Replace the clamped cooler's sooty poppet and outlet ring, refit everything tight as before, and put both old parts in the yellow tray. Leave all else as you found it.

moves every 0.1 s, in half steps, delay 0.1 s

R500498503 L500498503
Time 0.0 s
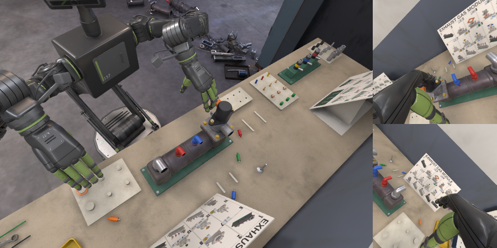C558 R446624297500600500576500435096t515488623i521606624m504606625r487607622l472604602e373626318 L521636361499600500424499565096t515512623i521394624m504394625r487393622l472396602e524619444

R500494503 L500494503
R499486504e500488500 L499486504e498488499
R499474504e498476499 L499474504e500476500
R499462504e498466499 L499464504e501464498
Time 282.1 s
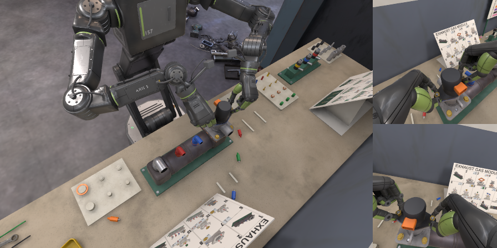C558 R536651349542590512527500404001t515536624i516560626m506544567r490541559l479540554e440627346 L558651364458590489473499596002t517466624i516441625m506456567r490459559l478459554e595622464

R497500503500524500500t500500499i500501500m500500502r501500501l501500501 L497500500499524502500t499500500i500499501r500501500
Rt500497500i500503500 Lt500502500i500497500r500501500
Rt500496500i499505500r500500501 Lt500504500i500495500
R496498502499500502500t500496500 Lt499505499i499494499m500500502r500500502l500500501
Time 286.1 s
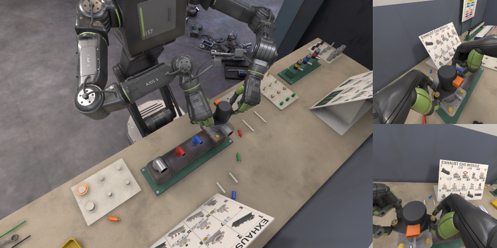C558 R537652349542590512527500404009t515529624i515564625m507543572r490541564l479539558e436625345 L558651365458590489473499596010t515470624i516434625m507456568r490459560l478460554e595623465

R501496496501414498500l500500501 L491496505497414500500t500501500i500501500m500500502r500500502l501500502
R502496494500414497500m499500502r500500501e469472493 L492494504497414500500i500502500r500500504l501501504
R504496495500420497500 L495494503498418499500m500499503r500500504
R504496498503432497500t500506500 L496496505500432500500t500496500i500505500m499501505r500500504l500501503
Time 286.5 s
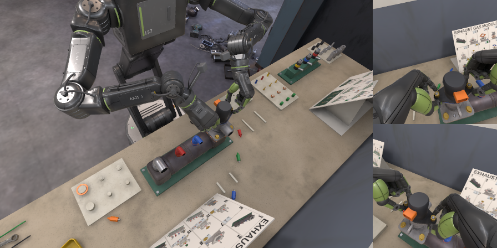C558 R536652348526590534578501438010t515529625i515565626m506543574r490540565l479539559e430620344 L557651365472590466422500562010t515470624i515435626m507456569r490460563l479461557e592626458

R504496501503460497500 L496496505500462500500i501506500r500500503l500500502
L497498503i501506500
Rt501503499i501494499m500500499 L499498504500498500500i500502500m500500501
Rt501506498i502491498m500500497r500500497l500500497 Lt500498499i500505498r500500499l500500499
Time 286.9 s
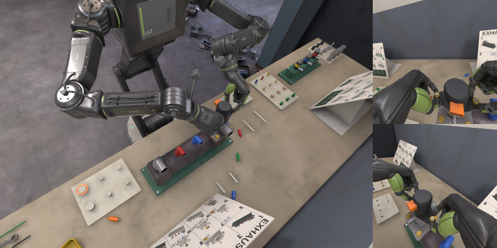C558 R537651348518590541591500459005t515534625i515565626m506543574r490540566l479539559e431621344 L557651365482590460409500541004t515467624i516440626m506457574r490460566l479461559e589627453

Ri501491498l501500497 L499498502t500495498i501507497m500500497r500500497l501500497
Rm500500497
Rm500500497r499500497l501501498 Lt500495499i501507498m500500497r500500497l501499497
R497498503499510502500t501506498m500500497l500500498 L499498502500510500500m500500497r500500497
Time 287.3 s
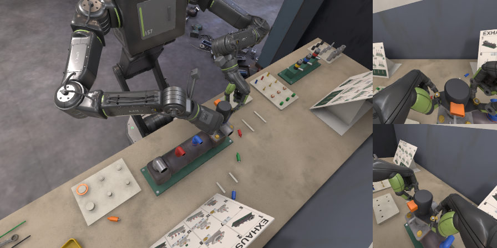C558 R537651348518590541591500459002t515535624i516560625m506543571r491540563l479539557e431621344 L558651365482590460409500541002t515466623i516441625m506457571r490460563l479461557e589627453

R495500506499540502500m500500497r500500497l500500498e489518504 L500498500501540498500m500500497l500500498
R492500507499568502500m500500497r500501497l500500498e492528507 L503500500503568500500m500500497r500500497l500500498
R492500507499582502500e506522505 L504500498502582501500m500500497l500500498
R494500508499586502500m500501498l500501498 L504502498500586500500
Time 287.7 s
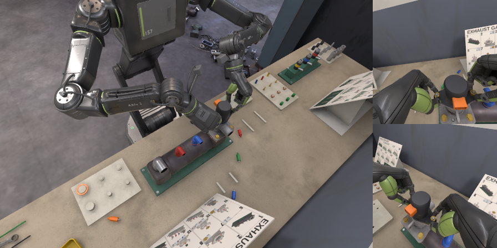C558 R537651349530590531571501430001t515536624i516560625m506543567r490541559l479539554e430624345 L557651365469590470429499570002t516465624i516441625m506456568r490460560l479460554e594625463

R494500508500584500500 L503502497500584500500m500500497r500499498l500499499e512474520
R495498506500580500500t500504499i501494498m500501498r500501499l500501499 L502500494500580500500
R495498506500564500500t500502499i500497499m500500499 L499500494499562502500t500497499i501503499m500500499r500499500
R496498505498534499500t500501500i500499500m500499501r500500501l500500501 L498500499499532502500t500499500i500501500m500500501r500501501l500501500
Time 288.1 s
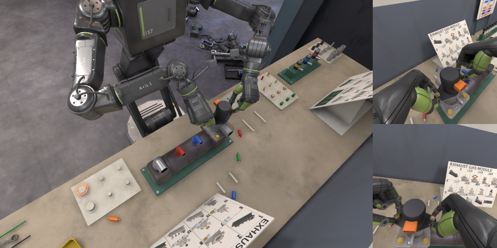C558 R536651349543590508518500402002t515536624i516560625m506545565r490542558l478541552e442627346 L558651364457590492482500598002t516466624i516442625m506456565r490459558l479459553e595621464

Rt500498500i499502500r500499501l500499501 Lt500501500i500497500m500500502
Rt500497500i500503500 L496500502t499503500i499496500
hold
Lt500501499
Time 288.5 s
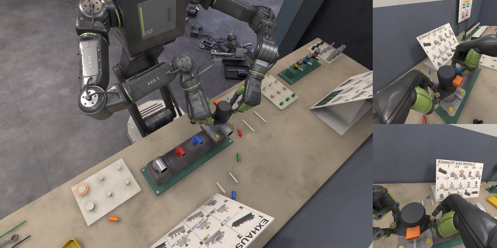C558 R536651349544590504509500400005t515534624i515563625m506544566r490541559l478540553e443628347 L558651364456590496490500599006t516468624i516439625m506456567r491460559l478460553e595622463

Rt500498500m500500502r500500502l501500502 Li499497501
Rt500497500m500501504r500498503l500500503
R500498500500484500500t500497501i499501501r500498503l500500503 L497500503500486500500i499496501
R501500496502454501500i499501500m500501504r500499503l500500503 L498502506500456500500t500500501e500514513
R499500494502432501500m500500502 L497502507501432498500e492536507
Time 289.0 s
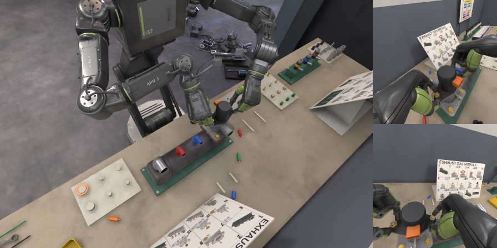C558 R537651349544590506514500401009t515530624i515564625m506544569r490539561l478540556e442627346 L558651364456590494486500599006t516469623i515439625m506456567r491460559l478460553e595621464

R499496494501420498500m500500502r500500502 L492498507500420500500i500498500e488538493
R501496496501414498500m500500502r500500502l501500501 L492494507500414500500
R504496495500416497500l501500501e478470492 L493494505498414499500l500500501
R505494497500420497500m500500502r500501501 L493494505497418500500t500501500i500501500m500500502r500500503l501500503
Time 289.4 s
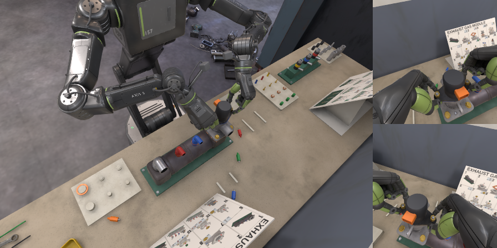C558 R536652349532590529565501424011t515529625i515565625m506544572r490539564l478540558e431624345 L558652365466590473435499576008t516469624i515435625m506456567r491460559l478460553e593628463

R504494498500440497500t500506500i501500500r500501501l500500501 L495494503497438500500t499496500i500505500m500500507r500500507l501501507e478498444
R503496503500470497500i501500500 L497494503498470499500m500500507
Rt500503500i500501500 Li501506500l500500503
Rt500503499i500495499m500500499 Lt501496499i501504499m500500501
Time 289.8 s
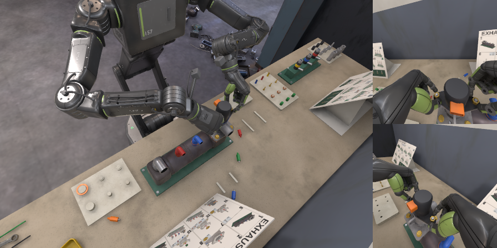C558 R537652348518590540591500459006t515534625i516566625m506544574r490540566l479540559e432621344 L557651365482590460409500541004t515467624i515439626m506457573r491460565l479461559e589629453

Rt501505498i501491498m500500497r500500497l500500497 Lt501493498i501507498m500500497r500500497l500500498
Rt501505498 L499498502l501500497
Rm500500497r500500497l501500497 Lt500493498i501507498m500500497
Rt500505499m500500497r500500497l501501498 Lm500500497r500500497l501500497
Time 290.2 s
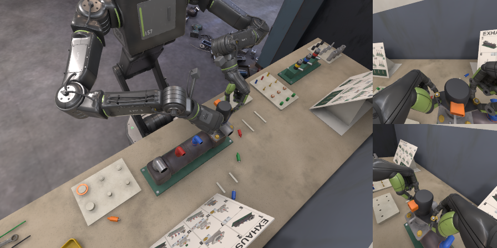C558 R537652348518590540591500459002t515535624i516560624m507544571r490540563l478540557e431621344 L557651365482590460409500541002t515466624i516441625m506456572r491460564l479461558e589628453

R497498503500518500500m500500497l501501498 L500498500500518500500m500500497
R495498503500548500500m500500497r500500497l500500498e487510503 L503500500501550498500m500500497r499500497l500500498
R493500505499570502500m500500497l500500498 L506502499503572500500
R494500508499582502500i500496499m500500497r500501498l500500498 L504502498502582501500m500500497r500499498l500499498
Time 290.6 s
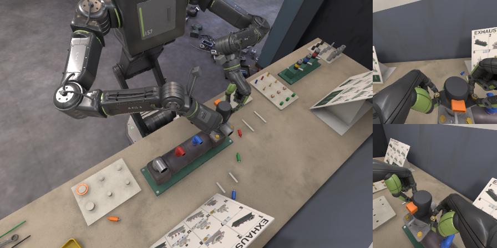C558 R537652349526590535579500439002t515536624i516561624m507544567r491540560l479540554e429623344 L557651365473590466422500562002t515465624i516441625m506456568r490460560l479461555e593627460

R494500508500586500500i500495499 L503502497502584501500
R495500506501584498500i500495499m500500498l500501499 L504502495500582500500e512474517
R495498506500580500500t501503499r499501499 L502502494499578502500m500499498r499499499l500499499
R496498505500558500500 L498502496499556502500
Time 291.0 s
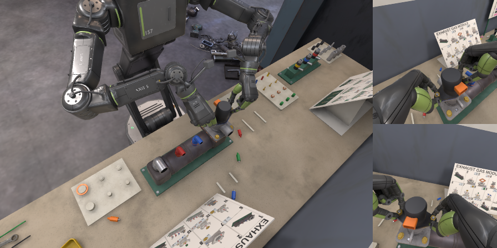C558 R537651349541590516535500406002t515536624i516561625m507544565r491541558l479541553e436625345 L558651364459590486465499594002t516465624i516441625m507456566r491459559l479460553e595623465

R497500503500526500500r499501499 L496502499499526502500
Rt501504499i500494499
Ri501495499m500500501
R497498500t500505499i501494499 L496500502
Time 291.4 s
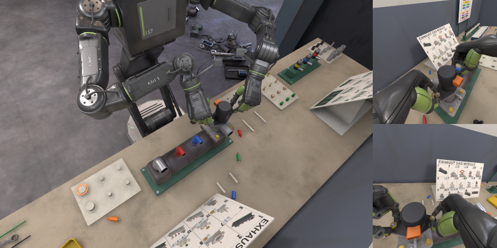C558 R536651349544590504510500400001t516536624i516561625m507544564r490542557l478541552e443626346 L558651364456590495490501599002t516466624i516442625m507455564r490459558l479459552e595623464

Ri501494498 Li501505498r500499499
Rt500502499i500497499m500500499 Lt500497499i500502499
Rt500500499i499500500m500500499 Lt500501500i499500500r500501500
Rt500498500i499503500 Lt500503500i500498500r500501501
Rt500497500i500504500 Lt500504500i500496500
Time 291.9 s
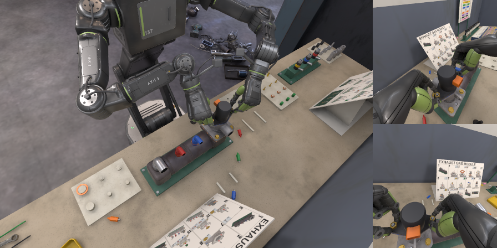C558 R536651349544590505510500401003t516535624i515562625m507544564r490542557l478541552e443626346 L558651364456590495490500599004t515467624i516441625m507455564r490459558l479459552e595623463

Rt500497500i500503500
Ri500501500
Rt500497500m500500502r500500502l500500502 Li499497501
Rt500497500m500499505l500500503 Li499497501
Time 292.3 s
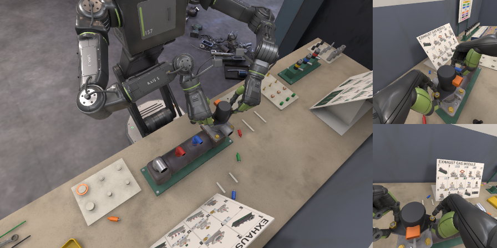C558 R536651349544590505510500401007t516532624i515564625m507544564r490542557l478541552e443626346 L558651364456590495490500599008t515470624i516439625m507455564r490459558l479459552e595623463

R498500499500480500500t500497501m500500504r500499506l501498505 L497500503501480498500i499496501
R501500496500446500500m500498504l501498504e446488490 L498500506501448498500e501508511
R501498493500424500500i500501500m500499504r500499504l500499502 L497500507500424500500i499496501
R499496494500416500500r500500502l500500502 L494498508500416500500
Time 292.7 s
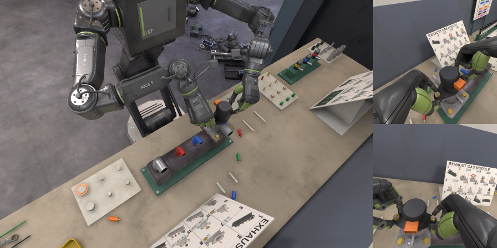C558 R537652349539590519543501410010t515529625i515565625m507542570r490541564l479539558e434624345 L558652365460590482458499591010t515470624i515435626m507455564r490459558l479459552e595624466

R501496496501414498500r500500502e461476494 L492496507498414499500
R504496495501418498500m499501502 L493496505498416499500t500501500i500501499m500502503r500500502l500501502
R505496497500424497500t500505500i500497500m499501503 L495494503497422500500t500497501i501505500m500501510r500501508l500502507
R506494499501448496500t500506500i499500500 L496496505498448499500t500496500i501506500
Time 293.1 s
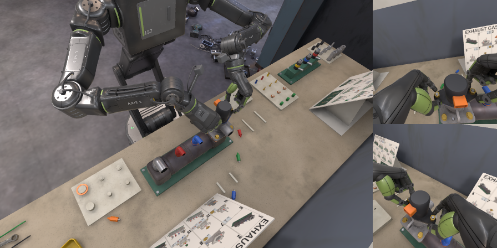C558 R537652348521590538587501450010t515530625i515566625m506543573r490541565l478540559e430621344 L557651365478590462413500549009t515470624i515436625m507457568r490460561l478460555e591627456

Rt500504500i500499500 Li500505500
R499498504500496500500t500505499i501495499m500501499 L500498503500496500500t500496499i500503499
Rt500506498i501491498m500500497r500500497l501500498 Lt501492498i501507498m500500498r500499498l501499499
Rt500506498m500500497 L499498502m500500497r500500497l501499497
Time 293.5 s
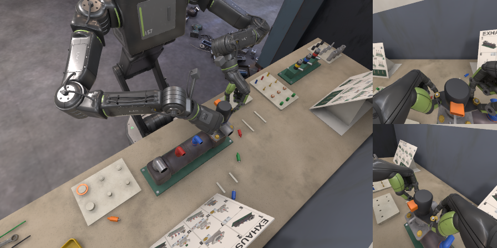C558 R537651348518590540591500459004t515535624i516564625m506544573r490541565l478540559e431621344 L558651365482590460409500541004t515467624i516440625m507456574r490460566l478461559e589628453

Rm500500497r500500497l501500497 Lt500493498i501506498m500500497r500500497
Rm500500497r500500497 Li501506498m500500497r500500497l501500498
R499498502500502500500m500500497l500500498 L499498502500502500500m500500497r500500497l500500498
R497498503499526502500t501505498m500500497r500500497l500500498e493510502 L500498500501528498500m500500497r500500497l500500498e514488524
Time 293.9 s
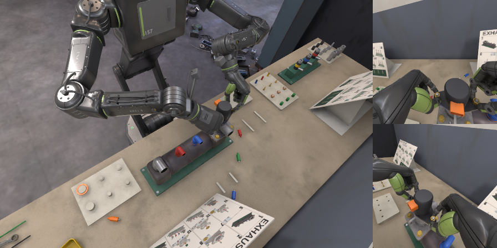C558 R537652348518590540591500458001t515536624i516560624m506544569r490541561l479540555e431621344 L557651365481590460409500542002t515465624i516441625m507456569r490460562l479460556e589628453

R493500505499560502500m500500497l500501498e488522506 L504500498501560498500
R492500507499578502500e496522505 L504502498502578501500t501495499i501507498m500500497r500499497l500499498
R492500507500586500500m500501498r500501498l500501498 L504502498502584501500
R495500506500586500500i501495499m500501498 L503500497500586500500e515478530
